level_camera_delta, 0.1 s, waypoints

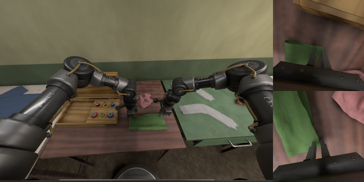R 183 615 366, -17 98 -1, -4 0 100, 16. L -39 615 352, 0 100 0, -4 0 100, 16. Base. Head 0 45. Camera 633, 0 71 71, 100 0 0

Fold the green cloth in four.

R500500500501500500500 L500500499500500500500 B500500500 E501500
